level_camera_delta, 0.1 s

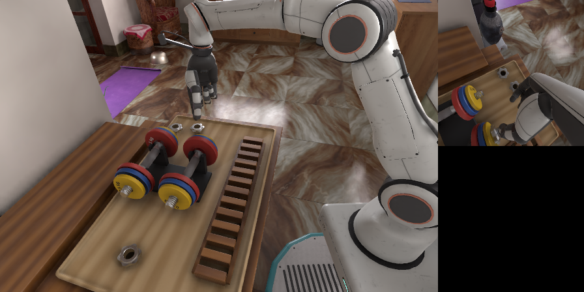R -94 458 707, 2 80 -60, -17 60 78, 42, tips 21 23 177, 22 110 178, 9 62 105, -14 57 94, -30 56 85. Base. Camera 596, -3 65 76, 100 4 0

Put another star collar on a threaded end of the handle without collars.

R492505520517500490499t500500499i500500500m500500500l500500500
